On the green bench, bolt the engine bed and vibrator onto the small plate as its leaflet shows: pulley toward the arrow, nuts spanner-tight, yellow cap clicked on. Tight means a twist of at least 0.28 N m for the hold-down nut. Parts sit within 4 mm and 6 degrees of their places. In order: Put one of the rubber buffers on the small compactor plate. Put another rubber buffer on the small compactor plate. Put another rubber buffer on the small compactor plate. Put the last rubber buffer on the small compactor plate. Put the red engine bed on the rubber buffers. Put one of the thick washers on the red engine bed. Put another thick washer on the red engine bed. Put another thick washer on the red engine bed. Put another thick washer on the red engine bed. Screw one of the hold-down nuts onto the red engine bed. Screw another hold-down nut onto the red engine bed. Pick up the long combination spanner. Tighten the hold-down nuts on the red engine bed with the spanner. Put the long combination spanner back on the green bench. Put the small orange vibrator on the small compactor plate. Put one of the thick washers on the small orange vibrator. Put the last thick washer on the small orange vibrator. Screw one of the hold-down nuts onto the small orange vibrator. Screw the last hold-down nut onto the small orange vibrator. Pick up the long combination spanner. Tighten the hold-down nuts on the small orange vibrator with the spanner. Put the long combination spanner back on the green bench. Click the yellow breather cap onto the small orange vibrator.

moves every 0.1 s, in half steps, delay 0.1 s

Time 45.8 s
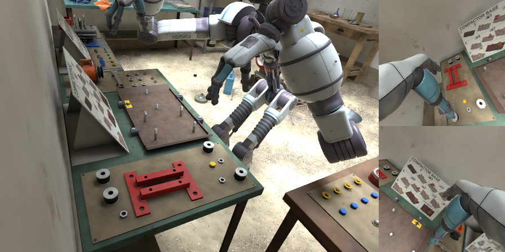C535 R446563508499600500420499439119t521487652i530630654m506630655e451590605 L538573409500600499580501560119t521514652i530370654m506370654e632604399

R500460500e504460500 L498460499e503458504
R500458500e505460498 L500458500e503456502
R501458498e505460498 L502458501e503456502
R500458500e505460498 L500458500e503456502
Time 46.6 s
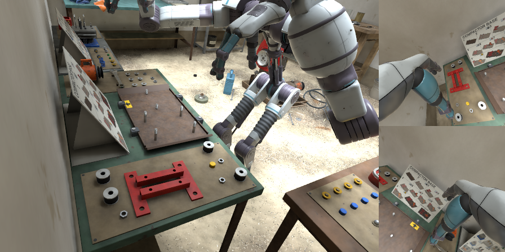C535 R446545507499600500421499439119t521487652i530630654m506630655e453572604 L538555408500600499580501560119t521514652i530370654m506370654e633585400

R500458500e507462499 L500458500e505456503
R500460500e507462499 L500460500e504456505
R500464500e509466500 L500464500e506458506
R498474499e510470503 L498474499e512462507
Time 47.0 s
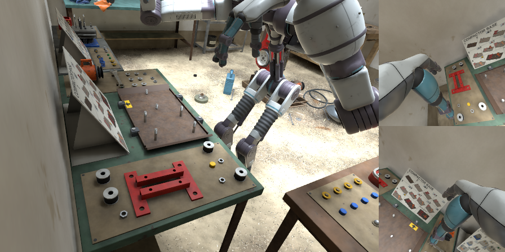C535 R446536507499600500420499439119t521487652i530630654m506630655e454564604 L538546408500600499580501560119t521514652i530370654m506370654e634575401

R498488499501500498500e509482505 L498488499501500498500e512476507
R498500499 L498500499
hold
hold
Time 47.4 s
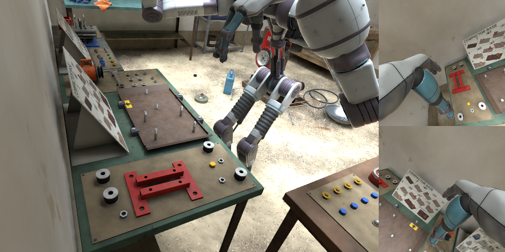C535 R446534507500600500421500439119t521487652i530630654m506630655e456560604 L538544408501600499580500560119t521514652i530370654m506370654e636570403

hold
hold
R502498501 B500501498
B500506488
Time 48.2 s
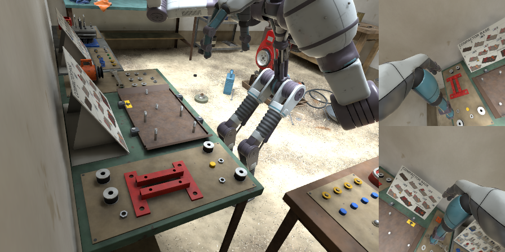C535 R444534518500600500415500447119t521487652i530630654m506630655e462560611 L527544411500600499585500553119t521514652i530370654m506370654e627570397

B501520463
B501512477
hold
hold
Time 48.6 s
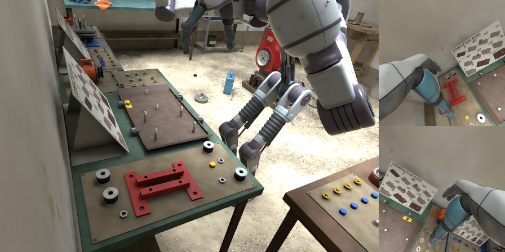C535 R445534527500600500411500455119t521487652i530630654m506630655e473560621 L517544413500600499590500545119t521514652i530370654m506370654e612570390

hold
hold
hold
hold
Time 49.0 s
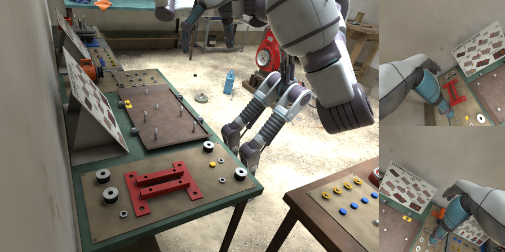C535 R445534528500600500411500455119t521487652i530630654m506630655e472560621 L517544414500600499589500545119t521514652i530370654m506370654e612570390

hold
hold
R497512517e506496533 L508514491500498500500e533492491
R495528534500502500500e514488572 L515532478e571482485
R495542554500504500500e528478610 L524548470500496500500e600472481
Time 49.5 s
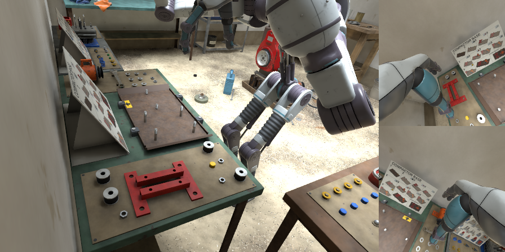C535 R444535529500600500411500455119t521487652i530630654m506630655e473559624 L518545413500600499589500545119t521514652i530370654m506370654e615570389

R491552569500506500500e539470630 L531560462502494501500e613480488
R489562581498506499500e550488627 L534572455502492501500e612494497
R487568584498506499500e555510614 L535580451502492501500
R484570585498504499500 L536582449500492500500
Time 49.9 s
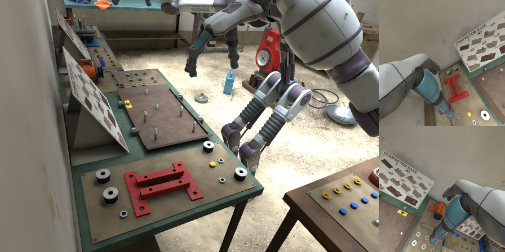C535 R442546542500600501409500458119t521487652i530630654m506630655e481555648 L523557405500600500587500549119t521514652i530370654m506370654e637566387

R485570583500504500500 L536580449500492500500
R487566584500506500500 L535574451499494502500
R489568585500506500500 L534572455500494500500
R486568586500506500500 L529560461500494500500e563476510
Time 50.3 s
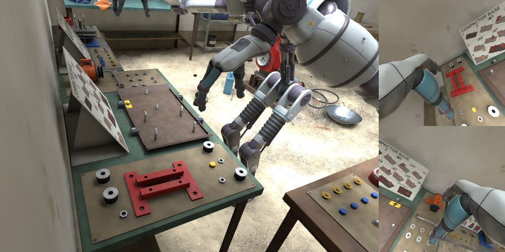C535 R439561560500600500408500462119t521487652i530630654m506630655e495557670 L531575394500600500585500553119t521514652i530370654m506370654e658563388

R484568585500506500500 L522548469500494500500e548482509
R486566582500506500500 L515536477e536484506
R487562575500506500500 L511524485500498500500e523486504
R490552563 L507512492
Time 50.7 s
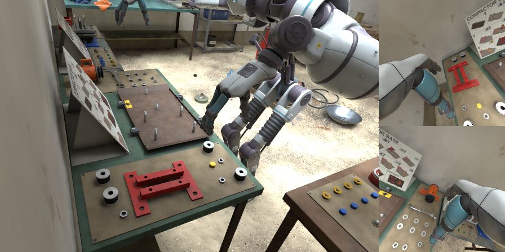C535 R436576579500600500406500466119t521486652i530630654m506630655e511551688 L536585387500600500583500556119t521514652i530370654m506370654e669559390

R492542551498504499500
R495530538 L498500499
R497520526500502500500
R498510512
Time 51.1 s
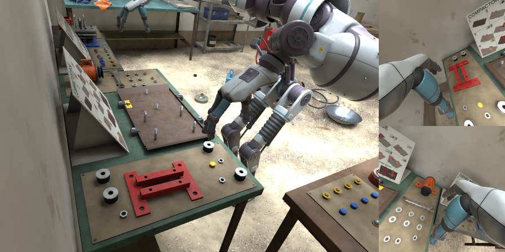C535 R435585590500600500405500468119t521486652i530630654m506630655e521541697 L536587386500600500583500556119t521514652i530370654m506370654e670558390

hold
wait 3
Li501500500
Li502500500m502500500
Li503500500m503500500
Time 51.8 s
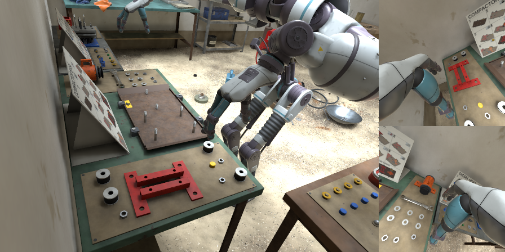C535 R435587592500600500405500469119t521486652i530630654m506630655e522540698 L536587386500600500583500556119t521514652i530371654m506370654e670558390

hold
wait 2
Li501500500
hold
L495496497t500497501i500506501m500503500
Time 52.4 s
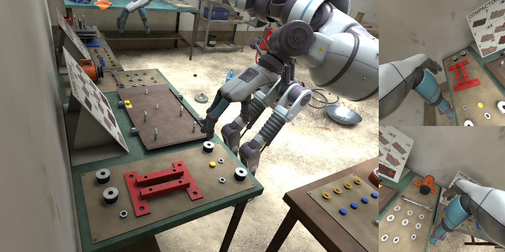C535 R435587592500600500405500469119t521486652i530630654m506630655e522540698 L536587386500600500583500556119t521514652i533371654m509370654e670558390

L482488495t500494501i500510501m500507500
L461496487500502500500t500491501i500511500m500510500
L436518480500504500500t500489501i500510500m500511500
L418538474500504500500t500489500i500510500m500511500
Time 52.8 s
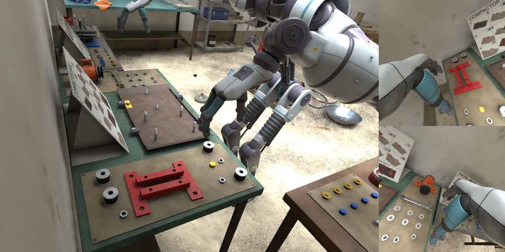C535 R435586592500600500405500469119t521486652i530630654m506630655e522540698 L531586384500600500583500555105t522506653i533382655m509378654e664563390

L410550472500506500500t500489500i500511500m500511500
L408554471497506501500t500490500i500511500m500511500
L408554471497506501500t500490500i500511500m500511500
L408554471497506501500t500489500i500505500m500511500
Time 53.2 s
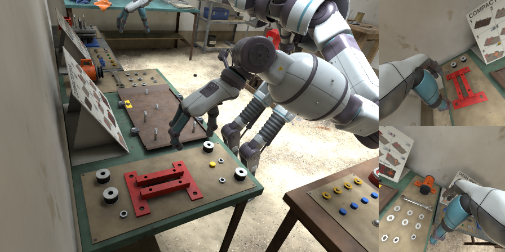C535 R434587592500600500405500469119t521486652i530630654m506630655e522540698 L511597378501600501585499552078t522493653i533396655m509392654e644579391

L409554470497506501500t500490500i500505500m500505500
L409556470t500497500i500504500m500505500
L409556470498504503500t500498500m500504500
L409556470498506503500t500497500
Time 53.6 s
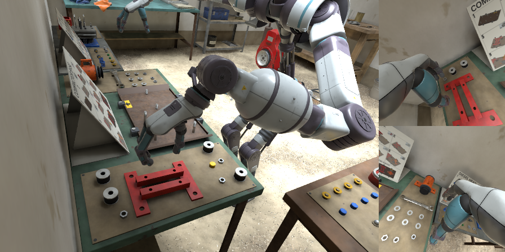C535 R435587592500600500405500469119t521486652i530630654m506630655e522540698 L492608371501600501587498549061t522483654i533402655m509401655e624587395

L409554470496506503500t500494499i500503499
L411554471496506503500t499500500i500501500
L415554471t500499500i500501500m500501500
L427550475499504502500t500501500i500499500m501500500
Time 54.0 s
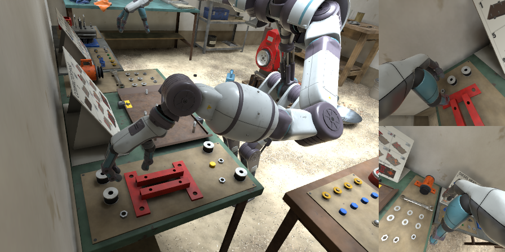C535 R435587592500600500405500469119t521486652i530630654m506630655e522540698 L472620365501600501590499544056t521480653i533405654m509404654e605591401

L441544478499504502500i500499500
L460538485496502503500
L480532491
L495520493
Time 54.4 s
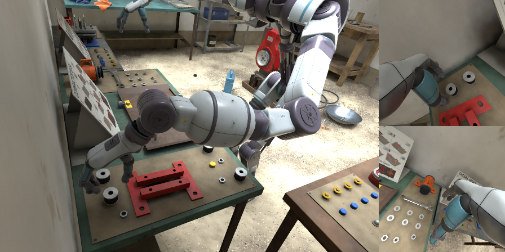C535 R434587592500600500405500469119t521486652i530630654m506630655e522540698 L461629361501600501591499542056t521480653i533404654m509404654e591591406

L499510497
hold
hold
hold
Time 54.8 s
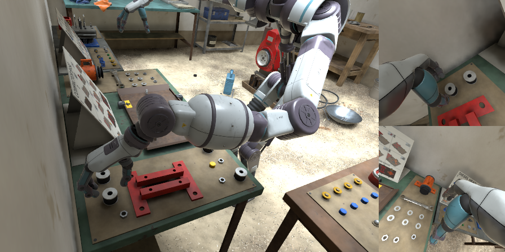C535 R435587592500600500405500469119t521486652i530630654m506630655e522540698 L460631361500600500590500543056t521480653i533404654m509404654e590592407

hold
L501500498
L499500490500502500500
L494500483
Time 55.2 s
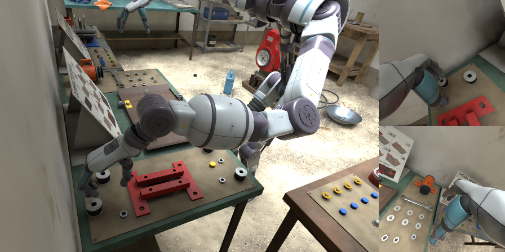C535 R435587592500600500405500469119t521486652i530630654m506630655e522540698 L460631360500600500591500542056t521480653i533404654m509404654e591592406

L492500482
L493500487
hold
hold
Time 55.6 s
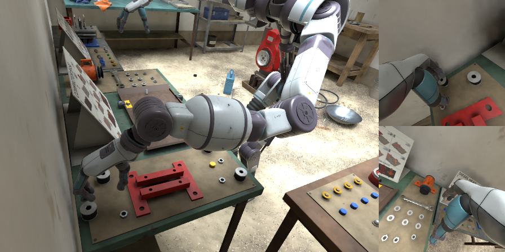C535 R434587592500600500405500469119t521486652i530630654m506630655e522540698 L459631357500600500591500542056t521480653i533404654m509404654e588590407

hold
L501500498
hold
L501500498
L501500498
hold
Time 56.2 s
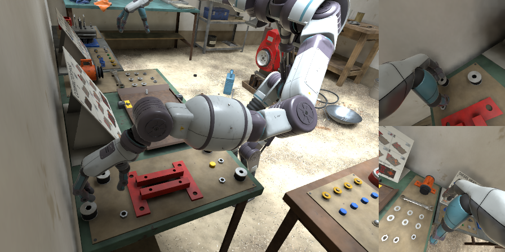C535 R434587592500600500405500469119t521486652i530630654m506630655e522540698 L459631357500600500591500542056t521480653i533404654m509404654e588590407

hold
L500488500e501490494
L500476500
L500466500
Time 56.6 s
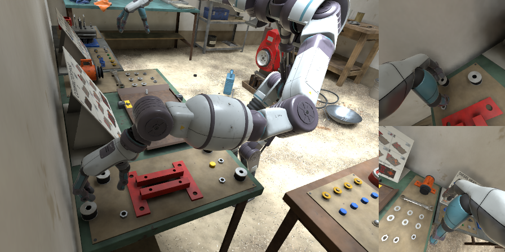C535 R434587592500600500405500469119t521486652i530630654m506630655e522540698 L459629357500600500591500542056t521480653i533404654m509404654e588590406

L499468502
L498470499
L500482500
L500492500
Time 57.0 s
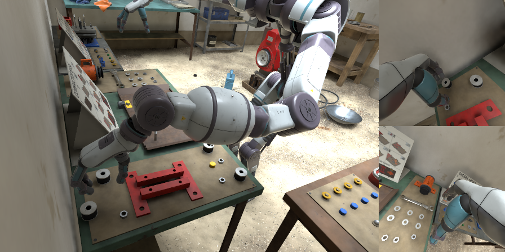C535 R435587592500600500405500469119t521486652i530630654m506630655e522540698 L459623357500600500591500542056t521480653i533404654m509404654e588587405

hold
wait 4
L499500502
hold
hold
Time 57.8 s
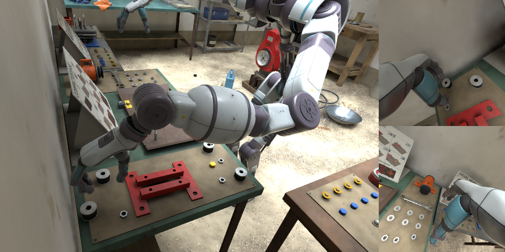C535 R435587592500600500405500469119t521486652i530630654m506630655e522540698 L459622357500600500591500542056t521480653i533404654m509404654e588587405

hold
L501500503 B501500500
L504500509 B503502500
L507500513 B506504500
L509502517 B508506500
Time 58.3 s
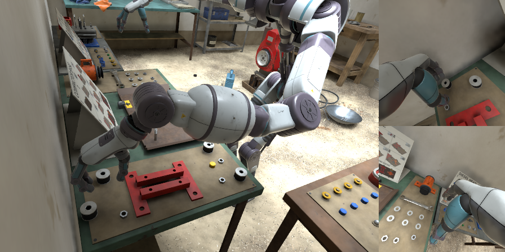C535 R434587591500600500405500469119t521486652i530630654m506630655e522540697 L459622358500600500591500542056t521480653i533404654m509404654e588587404

L511504518 B510507500
L511502518 B510508500
L509500517 B508507500
L507500513 B506504500
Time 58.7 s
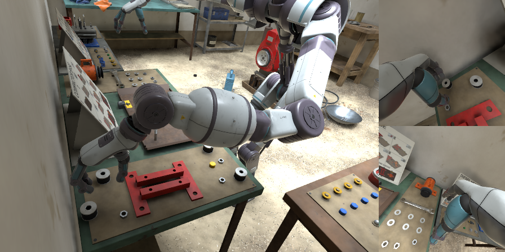C535 R432587586500600500405500469119t521486652i530630654m506630655e520540693 L459622357500600499591500542056t521480653i533404654m509404654e589589399

hold
L500496504
hold
hold
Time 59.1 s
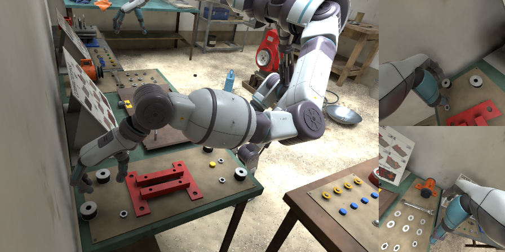C535 R431587585500600500405500469119t521486652i530630654m506630655e519540691 L459622357500600500591500542056t521480653i533404654m509404654e590590398

L501500498
hold
hold
hold
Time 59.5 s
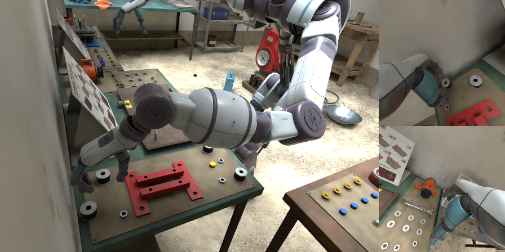C535 R431587585500600500405500469119t521486652i530630654m506630655e519540691 L459622357500600500591500542056t521480653i533404654m509404654e590590398

L518500508500494500500
L539504513500486500500
L561508518500478500500
L574508523500472500500
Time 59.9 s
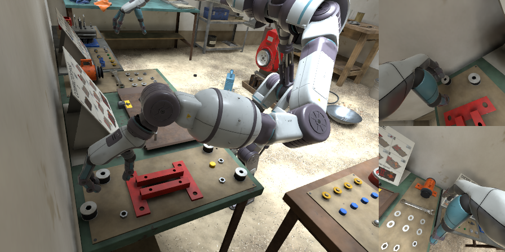C535 R431587585500600500405500469119t521486652i530630654m506630655e519540691 L464623359500600500588500548056t521480653i533404654m509404654e594592397

L585508529501468498500
L591508530501466498500
L594510532501466498500
L587512529501466498500e571510496
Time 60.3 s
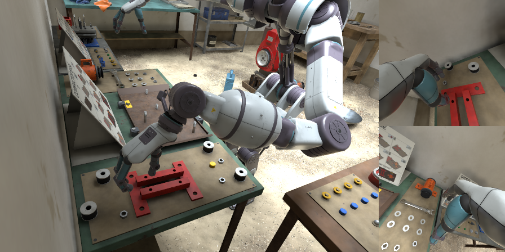C535 R431587585500600500405500469119t521486652i530630654m506630655e519539691 L483624365499600499574501568056t521480653i533404654m509404654e611597395

L555516513502466497500
L513518493502466497500
L461518476502466497500
L423514466501464498500
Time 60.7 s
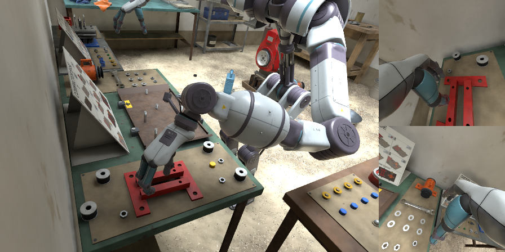C535 R431586585500600500405500469119t521486652i530630654m506630655e519539691 L492627367499600500554500584056t521480653i533404654m509404654e619600396

L407508461499464497500
L407508461497466496500e373486530
L409506462498468499500e378476530
L417506465497470501500
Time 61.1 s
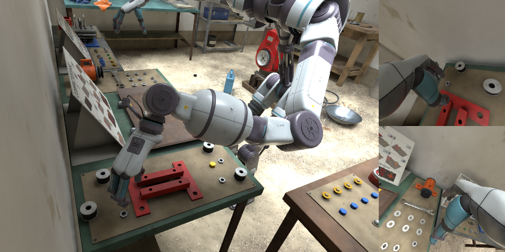C535 R431587585500600500405500469119t521486652i530630654m506630655e519540691 L473630358501600501531499595056t521480653i533404654m509404654e595600402

L428504469497474501500
L440504476496478500500
L457502483496484500500
L472502489497490501500
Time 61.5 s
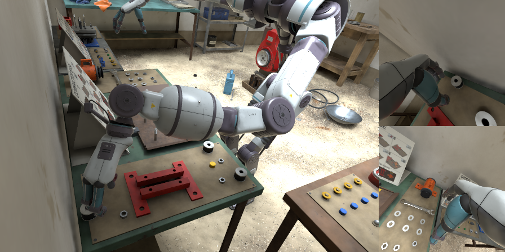C535 R431587585500600500405500469119t521486652i530630654m506630655e519540691 L458631352500600501512499599056t521480653i533404654m509404654e573594409

L487500495
hold
hold
hold
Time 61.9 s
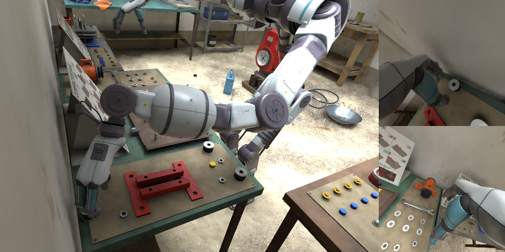C535 R431587585500600500405500469119t521486652i530630654m506630655e519540691 L456631351500600501509499600056t521480653i533404654m509404654e568592411

L488508498
L475520495
L465534496
L464544496498498499500
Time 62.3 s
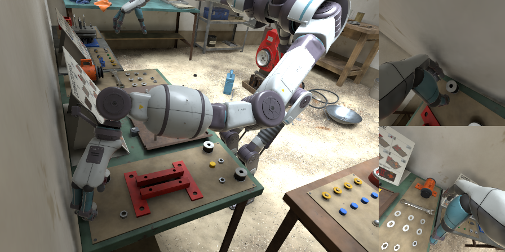C535 R431587585500600500405500469119t521486652i530630654m506630655e519540691 L453634350500600501509499600056t521480653i533404654m509404654e565591413

L475544495
L487538499i502498500
L490536497i503496500
L490526497t500498500i503500500m500502500
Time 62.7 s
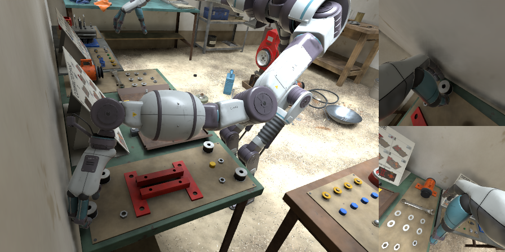C535 R432586586500600500405500469119t521486652i530630654m506630655e519540691 L450640349499600499507501600055t521480653i531406654m509404654e560590417

Lt500495500i503504500m500505500
hold
Lt500496500i502504500m500505500
Lt500496500i502503500m500505500
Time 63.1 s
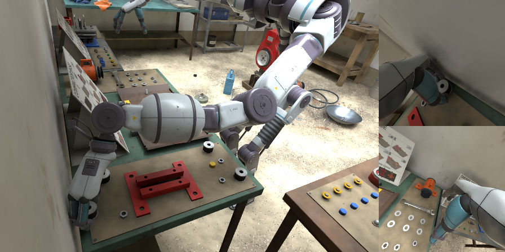C535 R431586585500600500405500469119t521486652i530630654m506630655e519540691 L449643349498600498506502600046t522476653i532412654m509408654e560591417

Li502503500m500505500
L492504502t500501500i502503500m500505500
Lt500502500i502503501m500505500
Li502498500m500505500
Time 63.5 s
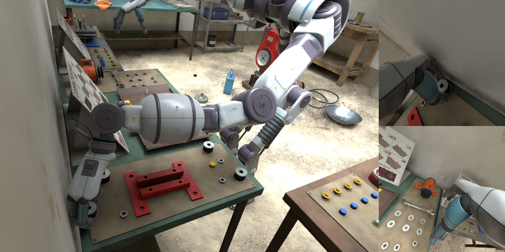C535 R431586585500600500405500469119t521486652i530630654m506630655e519540691 L449643349499600499506501600039t521475653i532416654m509414654e560591418

Li501497500m500505500
Lm500505500
Lm500505500
Lt500497500i501499501m500501500
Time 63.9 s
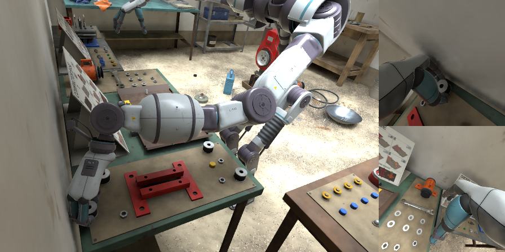C535 R431586586500600500405500469119t521486652i530630654m506630655e519540691 L449644349499600499507501600038t521477653i532417654m509420655e560591418

Lt501492499i501501500m499502499
Lt501487498i501504499m499504498
L493502501502504497500t501485497i501505498m499506497
Lm500507497
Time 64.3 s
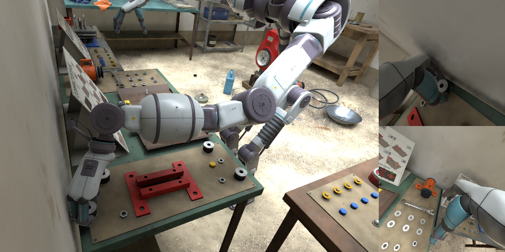C535 R431586585500600500405500469119t521486652i530630654m506630655e519540691 L449644349499600499507501600034t522473653i532418654m509421654e560591418

Lt500486498i501506499m500508497
hold
hold
hold
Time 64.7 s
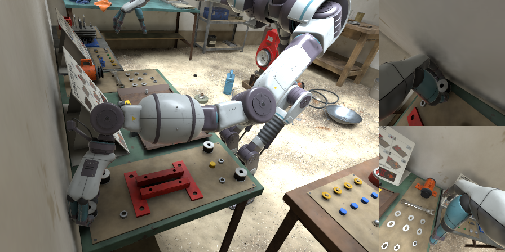C535 R431586585500600500405500469119t521486652i530630654m506630655e519540691 L449644349499600499507501600033t521473653i532418654m509421654e560591418

hold
L494496503
L494490503
L493482501
L495476502501504498500
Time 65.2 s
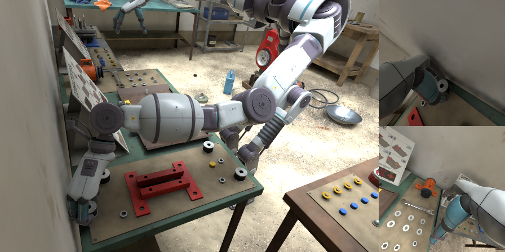C535 R431587585500600500405500469119t521486652i530630654m506630655e519540691 L449643349500600500507500600033t521473653i532419654m509421654e559591418

L500472516501508498500
L509474533501514498500e535514483
L524482555499522497500e559532476
L535484572501530498500e577544474
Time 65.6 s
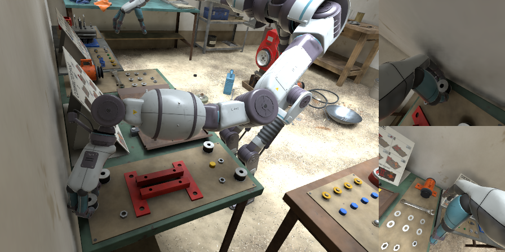C535 R431587586500600500405500469119t521486652i530630654m506630655e519540692 L449639353500600500512500599033t521474653i533419654m509422654e563592416

L540482587503534499500e582546477
L544480594503536499500t501485497m500506498e579538478
L544482596503536499500e575530480
L544484596504536497500
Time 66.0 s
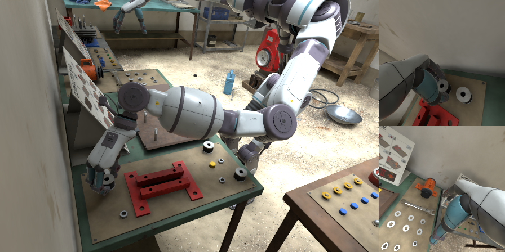C535 R431587585500600500405500469119t521486652i530630654m506630655e519540691 L457635370500600499535501594033t521473653i533419654m509421654e580601410

L544484596504536497500
L544482596501538498500
L544482598503538499500
L544482598504536497500e549504486
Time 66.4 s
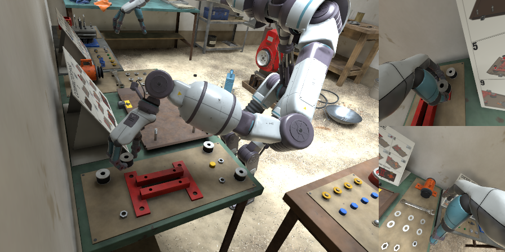C535 R431587585500600500405500469119t521486652i530630654m506630655e519539691 L467631391500600498559501581033t521473653i534418654m509421654e594606407

L544482596504536497500e545500486
L544482596503536499500e541502489
L542482593503536499500e535502490
L539484589502534497500e527500492
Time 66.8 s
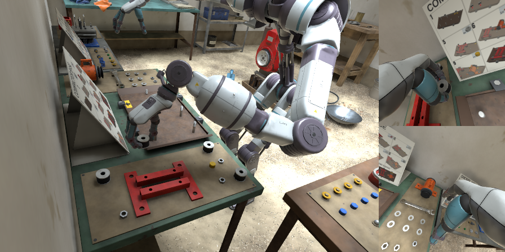C535 R431587585500600500405500469119t521486652i530630654m506630655e519539691 L476628412500600498578501562033t521473653i534418654m509421654e604607405

L534486574502528497500e522498494
L527494561503522499500
L519504540503516499500
L512510523
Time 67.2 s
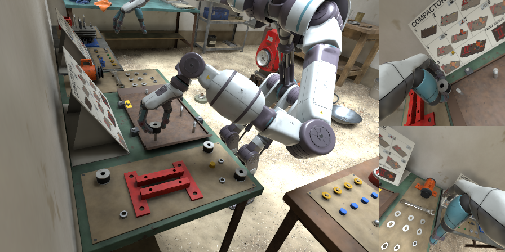C535 R431587585500600500405500469119t521486652i530630654m506630655e519539691 L483625427501600498589500546033t521473653i534418654m509421654e609607404

L504506509503504499500
L501502503t502486497i499506498
hold
hold
